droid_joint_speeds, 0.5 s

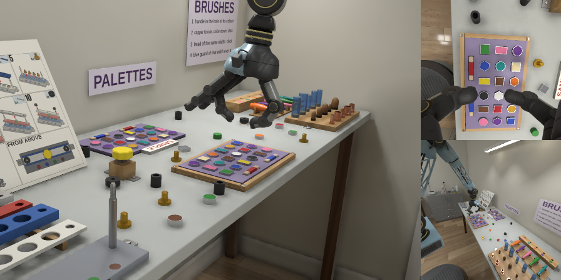R joints -15 25 -4 121 14 28 19, 619 137 108, 11 10 -99, 94 -33 7, 41, tips 0 -33 159, 30 123 159, 0 31 160, -30 124 157. Torso joints 450. Camera 489 1177 375, 18 -94 -29, -98 -21 6

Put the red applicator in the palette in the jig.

[0.01, -0.01, 0.00, -0.01, 0.00, 0.01, 0.00, 0.67, 0.000, 0.000, 0.000, 0.000, 0.002, -0.002, 0.000, 0.000, 0.000, 0.000, 0.000, 0.000, 0.000]
